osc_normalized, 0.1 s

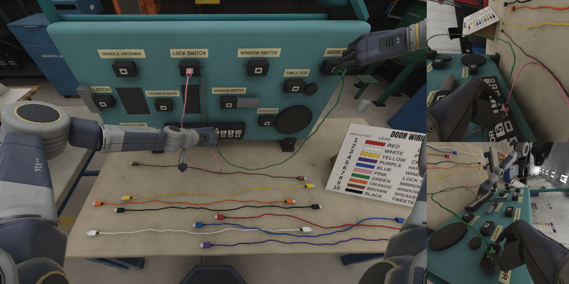R 646 -413 463, 69 5 -73, -9 100 -2, 11, tips 15 29 124, 15 66 126, 6 43 73, -10 41 66, -21 39 59. L 627 21 148, 71 1 -71, -1 100 0, 10, tips 15 -29 124, 15 -65 126, 6 -43 73, -10 -40 65, -22 -39 59. Base. Head 0 48. Camera 114 -2 711, 67 0 -75, 0 -100 0

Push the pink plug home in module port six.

[0.000, 0.000, 0.000, 0.000, 0.000, 0.000, 0.77, 0.000, 0.000, 0.000, 0.000, 0.000, 0.000, 0.000, 0.000, 0.000, 0.000, 0.000, 0.000, 0.000, 0.000, 0.000, 0.019, 0.001, -0.014, 0.000, 0.000, 0.000, 0.80, 0.000, 0.000, 0.000, 0.000, 0.000, 0.000, 0.000, 0.000, 0.000, 0.000, 0.000, 0.000, 0.000, 0.000, 0.000, 0.000, 0.000, 0.000, 0.000, 0.000]
